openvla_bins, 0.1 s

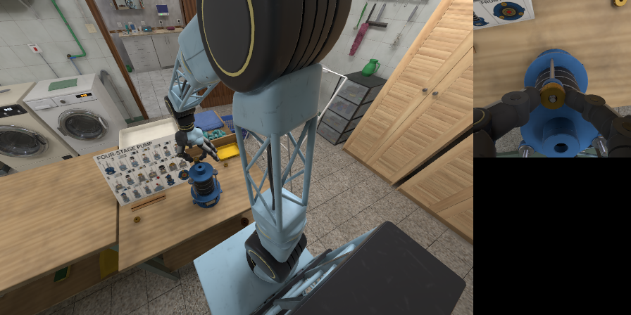R -198 2 762, 1 69 73, 97 -19 17, 25, tips 0 -25 175, 30 99 175, 0 23 178, -30 100 175. Base. Camera 1631, 0 -68 -73

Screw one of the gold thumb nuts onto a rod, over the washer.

128 128 128 129 138 137 43 128 128 128 128 128 128 128 128 128 128 128 128 128 128 128
